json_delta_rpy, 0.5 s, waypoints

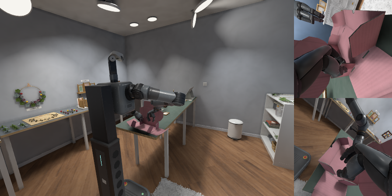R 394 -96 148, 1 1 -100, 9 100 1, 34, tips 17 22 123, 26 72 125, 6 72 125, -13 40 67. L 514 129 53, 50 -5 -86, 11 99 0, 0, tips 17 -38 123, 24 -52 124, 6 -51 124, -14 -43 57. Base. Camera -655 -731 649, 82 53 -20, 53 -85 -4

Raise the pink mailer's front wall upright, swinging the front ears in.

{"right": {"position": {"x": -5.8, "y": 2.5, "z": -32.4}, "rotation": {"roll": 0.2, "pitch": 0.1, "yaw": -1.1}, "grip": 0.22, "thumb": {"thumb_x": 0.1, "thumb_y": 10.7, "thumb_z": -1.0}, "index": {"index_x": -0.3, "index_y": -7.5, "index_z": -1.0}, "middle": {"middle_x": 0.0, "middle_y": -6.8, "middle_z": -1.0}, "ring": {"ring_x": 0.0, "ring_y": 0.0, "ring_z": -1.0}}, "left": {"position": {"x": -0.3, "y": 1.8, "z": -3.1}, "rotation": {"roll": 0.0, "pitch": -2.3, "yaw": 0.1}, "thumb": {"thumb_x": 9.0, "thumb_y": -31.0, "thumb_z": -16.0}, "index": {"index_x": -0.9, "index_y": 13.3, "index_z": -6.9}, "middle": {"middle_x": 0.0, "middle_y": 13.0, "middle_z": -7.0}, "ring": {"ring_x": 0.1, "ring_y": 0.4, "ring_z": 0.0}}}
